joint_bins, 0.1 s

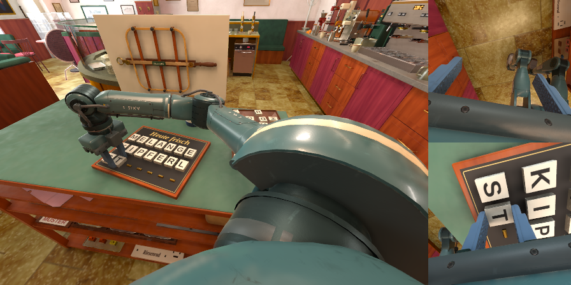R joints 77 33 -71 78 -103 99 29, 547 -191 32, 1 1 -100, 24 -97 0, 37. L joints 4 111 16 124 119 -94 37, 307 350 191, 0 0 -100, 0 -100 0, 110. Torso joints 265. Base. Head -55 40. Camera 74 -69 412, 44 -63 -64, -82 -57 0

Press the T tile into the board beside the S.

128 128 128 128 128 128 128 62 128 128 128 128 128 128 128 255 128 128 128 128 128 128
